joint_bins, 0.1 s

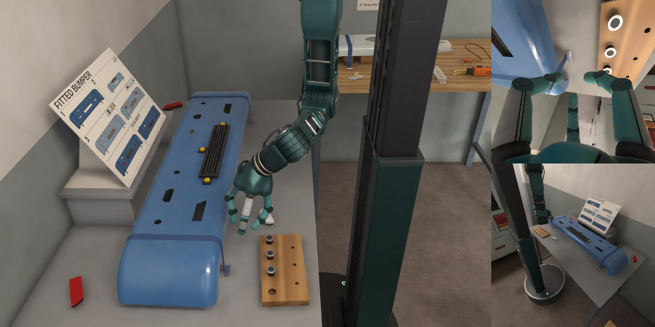R joints -72 -16 117 -47 -95 -73, 260 213 140, 25 26 -93, -81 58 -6, 41, tips 0 -29 153, 25 14 153, -25 14 152. Torso joints 837. Base. Camera 168 988 845, 8 -82 -56, -100 -6 -6

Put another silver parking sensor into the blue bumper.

120 140 111 134 122 118 71 128 128 128 128 128 128 128 128 128 128 128 128 128
